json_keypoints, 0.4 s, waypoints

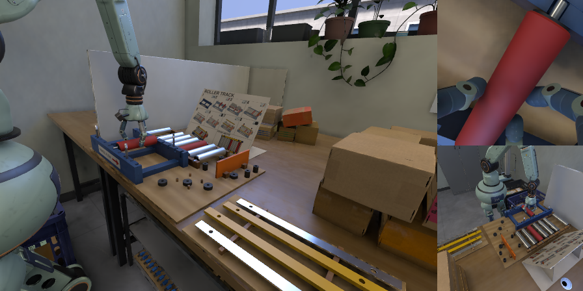R 372 163 827, -2 -1 -100, 2 100 -1, 36, tips 0 -33 146, 17 15 143, -17 15 143. Base. Camera 15 -581 1108, 71 62 -34, 67 -74 6
{"arm": {"points": [374.4, 163.5, 947.1, 371.5, 134.6, 827.3, 372.5, 191.0, 826.9], "thumb": [0.0, -33.5, 146.3], "index": [17.3, 14.7, 143.3], "middle": [-16.7, 15.0, 143.2]}, "base": [0.0, 0.0, 0.000]}

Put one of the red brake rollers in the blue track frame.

{"arm": {"points": [373.1, 163.5, 939.1, 370.6, 135.6, 819.2, 371.5, 190.4, 818.9], "thumb": [0.0, -34.6, 146.3], "index": [18.2, 14.8, 143.4], "middle": [-17.7, 15.1, 143.3]}, "base": [0.2, 0.0, 0.000]}
